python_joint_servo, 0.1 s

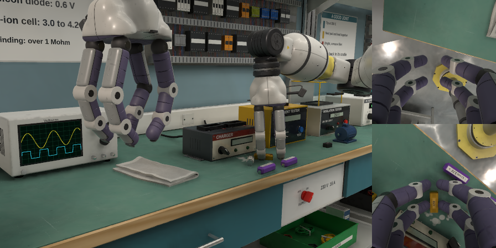R joints -35 75 44 139 -88 107 138, 330 -589 828, -9 2 -100, 14 99 0, 10, tips 29 -18 234, 29 18 235, -29 22 236, -29 -22 235. L joints 98 5 -80 80 -84 101 -45, 671 -73 987, 0 0 -100, -52 -86 0, 31, tips 29 28 235, 29 -28 235, -29 -28 235, -29 28 235. Torso joints 536. Camera 535 566 1103, 5 -98 -16, -100 -6 1
right.servo_j([-0.617, 1.317, 0.763, 2.422, -1.538, 1.869, 2.413])
right.gripper.move(0.010)
right.move_thumb(0.029, -0.018, 0.234)
right.move_index(0.029, 0.018, 0.235)
right.move_middle(-0.029, 0.022, 0.236)
right.move_ring(-0.029, -0.022, 0.235)
left.servo_j([1.706, 0.092, -1.403, 1.402, -1.468, 1.769, -0.782])
left.gripper.move(0.031)
left.move_thumb(0.029, 0.028, 0.235)
left.move_index(0.029, -0.028, 0.235)
left.move_middle(-0.029, -0.028, 0.235)
left.move_ring(-0.029, 0.028, 0.235)
torso.move(0.536)

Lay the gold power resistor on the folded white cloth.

right.servo_j([-0.620, 1.321, 0.756, 2.418, -1.537, 1.866, 2.415])
right.gripper.move(0.006)
right.move_thumb(0.029, -0.015, 0.232)
right.move_index(0.029, 0.012, 0.231)
right.move_middle(-0.029, 0.013, 0.231)
right.move_ring(-0.029, -0.014, 0.231)
left.servo_j([1.706, 0.091, -1.403, 1.401, -1.468, 1.769, -0.783])
left.move_thumb(0.029, 0.029, 0.235)
